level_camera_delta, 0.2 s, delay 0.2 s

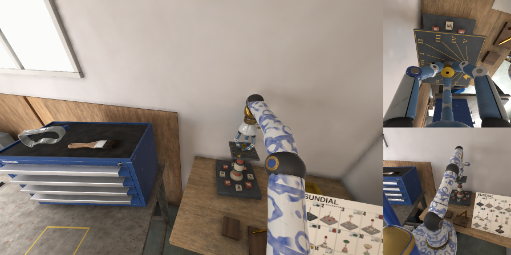R 289 480 577, 2 100 0, -51 1 -86, 22, tips 0 -17 146, 16 10 145, -18 10 146. Base. Camera 772, 0 53 85, 100 0 0

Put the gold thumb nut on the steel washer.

R501503499500500500485t500515493i483491490m518490490 B500500500
